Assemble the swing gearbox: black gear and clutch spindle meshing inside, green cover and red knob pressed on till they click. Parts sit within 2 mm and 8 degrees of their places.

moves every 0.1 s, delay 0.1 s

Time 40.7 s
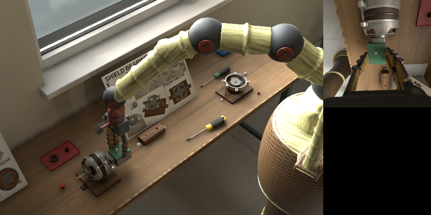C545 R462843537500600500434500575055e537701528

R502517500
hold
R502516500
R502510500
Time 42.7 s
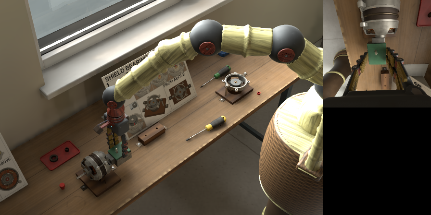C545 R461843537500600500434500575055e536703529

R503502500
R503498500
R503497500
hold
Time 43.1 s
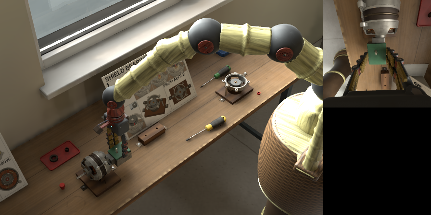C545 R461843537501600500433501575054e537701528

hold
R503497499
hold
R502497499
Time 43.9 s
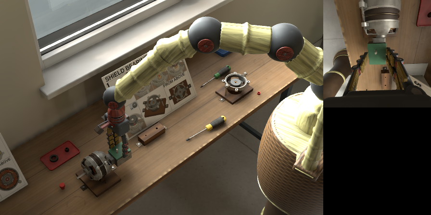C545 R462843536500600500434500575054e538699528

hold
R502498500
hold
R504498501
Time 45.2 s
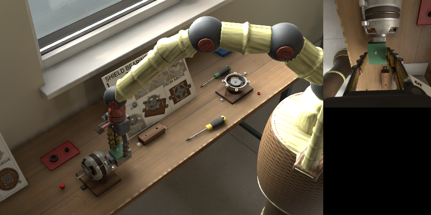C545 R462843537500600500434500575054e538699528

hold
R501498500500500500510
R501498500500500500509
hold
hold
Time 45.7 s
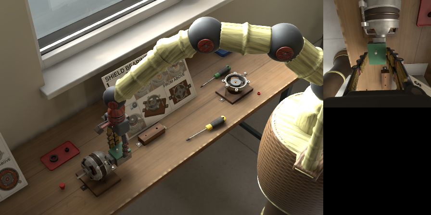C545 R462843536500600500434500575057e538699528

hold
hold
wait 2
R502498501500500500460
R502498501500500500460
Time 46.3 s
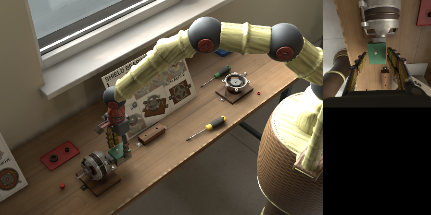C545 R462843536500600500434500575064e538699528

R502498500500500500460
R501498500500500501490
R501498500500500501490
R501498500500500500490
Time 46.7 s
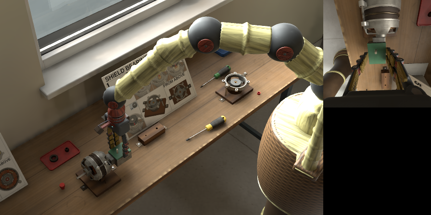C545 R462843537500600500434500575055e538699528

hold
hold
R502499500
R502501500
R501504500
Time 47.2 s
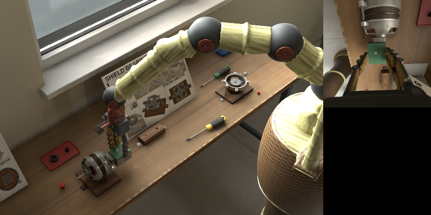C545 R462843537500600500434500575055e538699528

R501507500
R501509500
R501511500
R502512500
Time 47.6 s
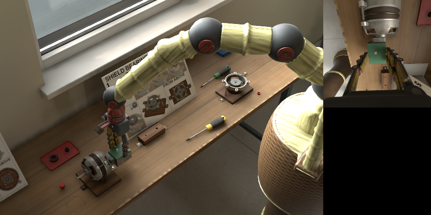C545 R462843537500600500434500575055e537701528

R501511500
R501509500
R501505500
R501500500
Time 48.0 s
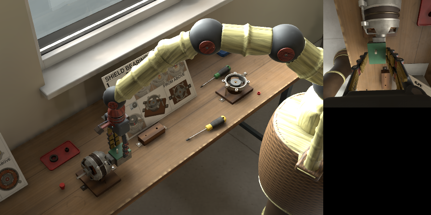C545 R462843537501600500434500575055e537701528

R501497500
R501495500
R501494500
hold
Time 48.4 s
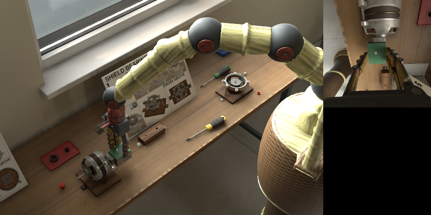C545 R462843537501600500434500575055e538700528

hold
R503497500
hold
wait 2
R503497500500500500512
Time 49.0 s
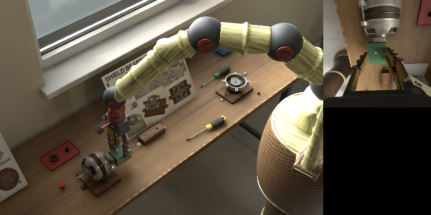C545 R462843537500600500434500575055e538699528

hold
hold
hold
hold
hold
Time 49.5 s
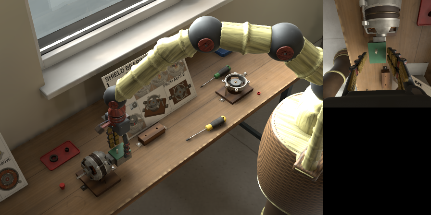C545 R463843537500600500434500575067e538699528

R501497500
R500486500
R500475500500500501471
R500469501500498502500
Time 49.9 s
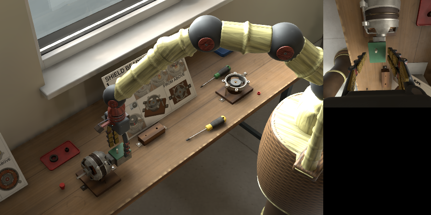C545 R462840537500600500434500575067e539698528

R501471501501496503500
R498468502501493506500
R495466503502490509500
R493469505502487511500
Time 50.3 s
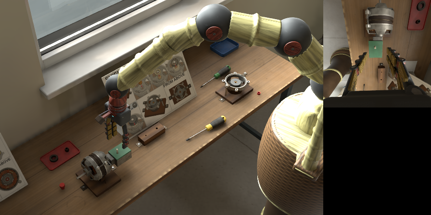C545 R461828537493600501428494570057e543688528

R493476505503486511500
R494483505504486511500
R492485505505487511500
R494489505504489509500
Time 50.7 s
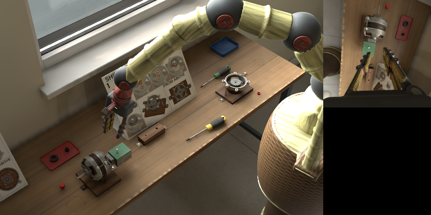C545 R457819539477597503418479553038e550679528

R495492504504490508500
R497496503503493506500
R498496502502496504500
R500497501501498502500
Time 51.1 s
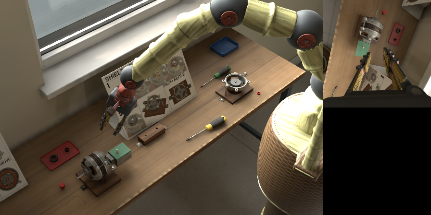C545 R455817541466594504415468542038e553676528

hold
hold
hold
B500502500
B499509500
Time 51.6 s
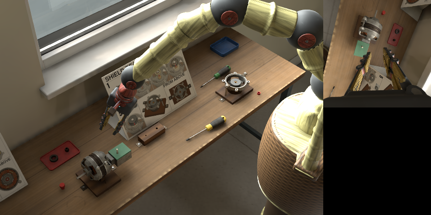C545 R455817541465594505415467540038e553676528

B499519500
B498530500
B497538500
B497545500
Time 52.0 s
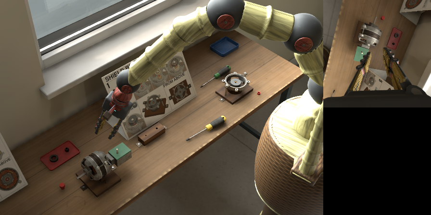C545 R450816533465594504415467540038e549676522

B497550500
B496552501
B496552501
B497550500
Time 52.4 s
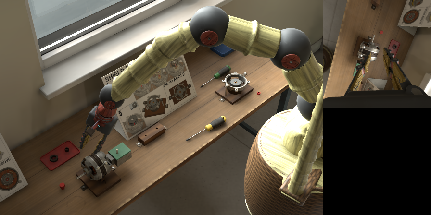C545 R437817516466594505415467540038e537676506

B497546500
B497540500
B498532500
B499522500
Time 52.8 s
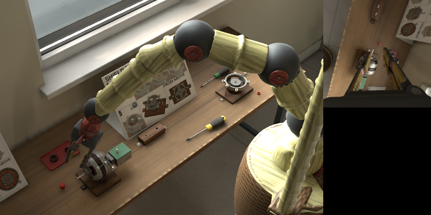C545 R427817501466594505415467540038e527676490

B499511500
hold
hold
hold
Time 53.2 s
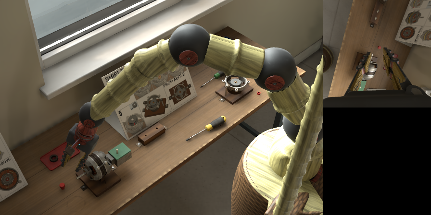C545 R425816498465594505415467540038e524675485

hold
R499499499501498500500
R499499501502497499500
R498499504504493499500
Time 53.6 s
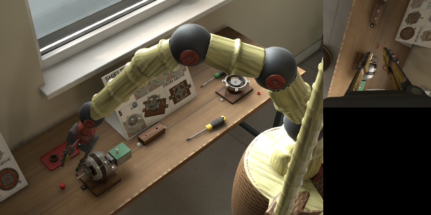C545 R425817498465594505414466539038e523676485

R496500505505490499500
R493501506507487498500
R492502506508484497500
R491503506509483497500
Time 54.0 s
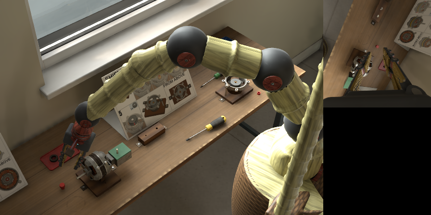C545 R422818500467594507408467522038e521678485

R491503507509483497500
R491505507508483497500
R492506507508482497500
R492507507508483496500
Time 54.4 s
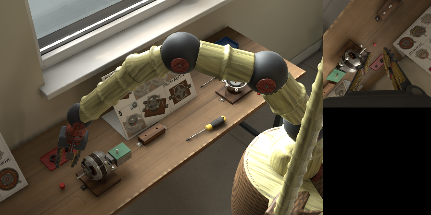C545 R418821503470595510405470494038e518683486

R491507506508483496500
R491509506508483496500
R491511507508482496500
R491512507508483496500
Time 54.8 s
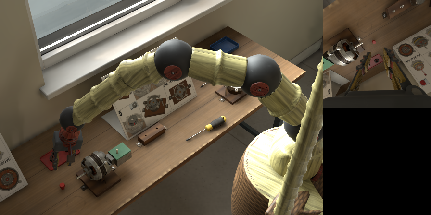C545 R413825505473595514408479467038e513689486

R492515507508483496500
R492518506508483496500
R491522506507483496500
R492529506507483496500
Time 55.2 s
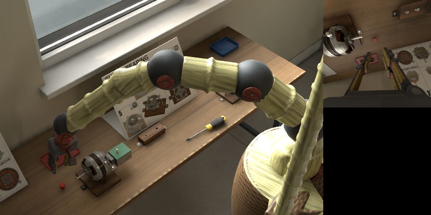C545 R409832508475595518418489443038e509697486

R493535506507484496500
R495535504505488497500
R498530502503492498500
R500519501502496500500
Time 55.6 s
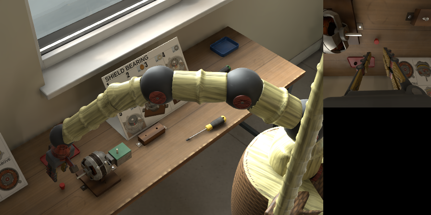C545 R406847510478595520431499428038e503712487

R502510500501498501500
R502503500
hold
R501498500500500500500
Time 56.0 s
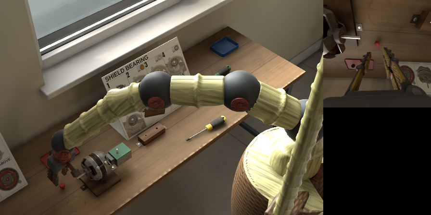C545 R406852510477595521433500425038e502717487

hold
hold
R503511499
R504523499
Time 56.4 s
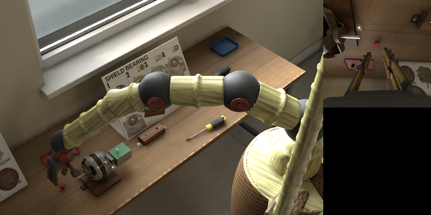C545 R405852510477595521433500425038e502717487

R505527499
R501518500
R501511500
R502506500
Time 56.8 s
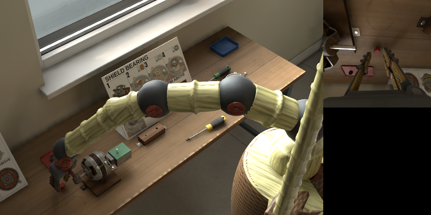C545 R406863510478595521433500426038e501725487

hold
hold
R502498500500500500462
hold
hold
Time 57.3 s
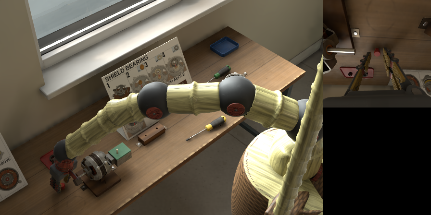C545 R406864510478595521433500426038e501727487

hold
hold
hold
hold
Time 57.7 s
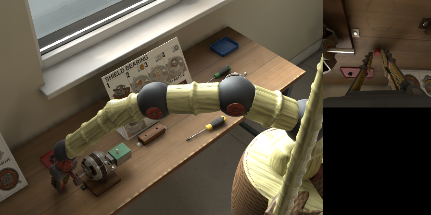C545 R406864510478595521433500426023e501727487

hold
hold
hold
hold
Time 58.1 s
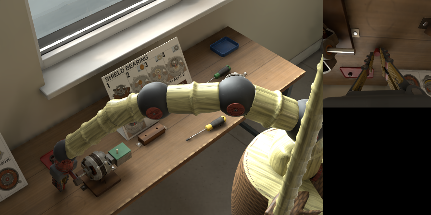C545 R406864510478595521433500426018e501727487

hold
R502495500
R502491500
R502482500
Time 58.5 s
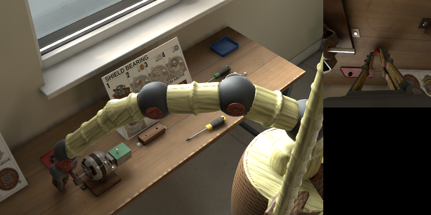C545 R406864510477595521433500425018e501727487

R503472500
R504459501500499500500
R507451502
R510445504500498500500
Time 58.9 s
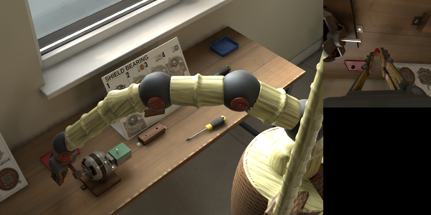C545 R407851510477595521434500425018e502717487

R514444506500498499500
R519444509500497499500
R524446511500496499500
R530450513500495499500
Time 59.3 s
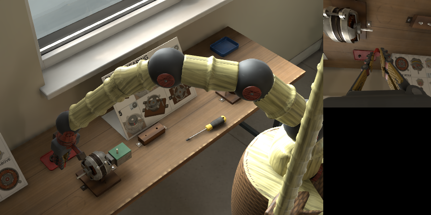C545 R413829513475595520437500422018e509697488

R535454515500494498500
R541461518500493498500
R545469521499493499500
R549479523500492499500
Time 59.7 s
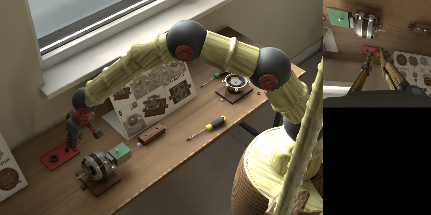C545 R427812519474595517445500417018e521677491

R552489524500491499500
R552503523500491499500
R549514522500491499500
R542528519500493499500
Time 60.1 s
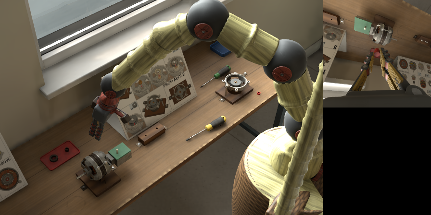C545 R448809528472595513456500410018e534665497

R533535515500494500500
R522537509
R512530505501498500500
R506520502
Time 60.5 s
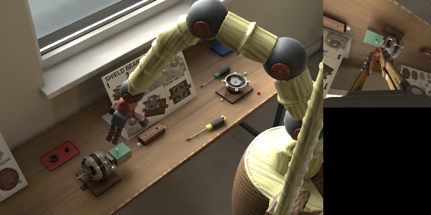C545 R459824534471595511462500407018e534669504

R503511500
R502503500
hold
hold
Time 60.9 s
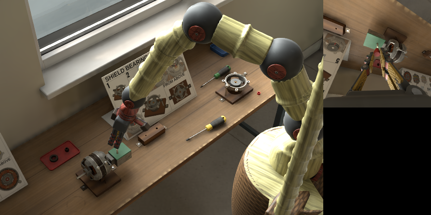C545 R460829534472595512463500407018e532673505

R501499500
R501502500
R501504499
R501504499
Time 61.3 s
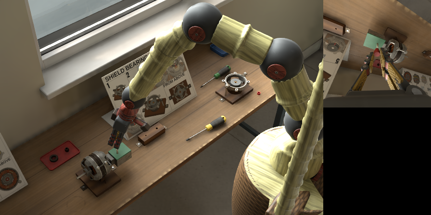C545 R460830534472595512463500407018e532673505

R501504499
R501504500
R501504500
R501504500
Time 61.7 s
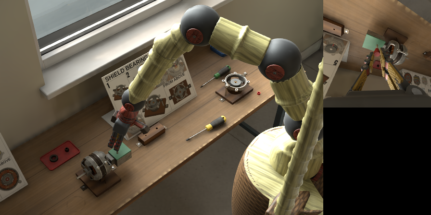C545 R459832534472595512463500407018e530675505

R501504500
R501504500
R501504500
R502502500
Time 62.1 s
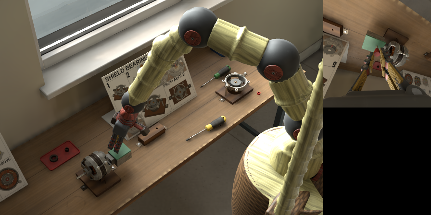C545 R459835534472595512463500407018e529677506

hold
hold
R501498500
hold
R500499500
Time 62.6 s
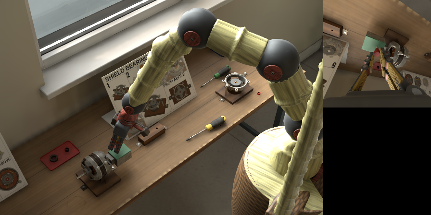C545 R459835534472595512463500407018e529678506

R500498500
hold
hold
hold
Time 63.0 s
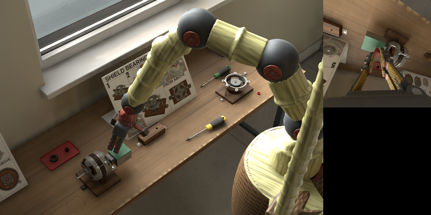C545 R459835534472595512463500407018e529678506

R501501500
R501505500
R501506500
R502508500
R502509500
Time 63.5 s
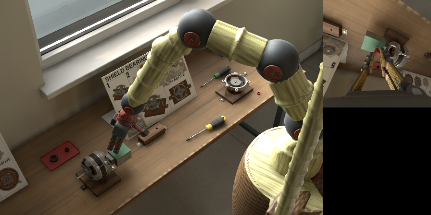C545 R459836534471595512463500407018e528679506

R502510500
hold
hold
R503505500
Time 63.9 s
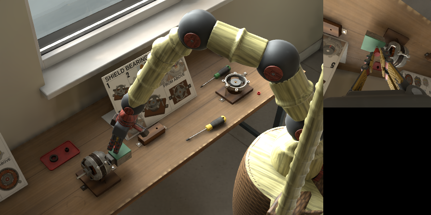C545 R458836534471595512463500407018e528679506

R503501500
R503498500
R503496500
R503495500
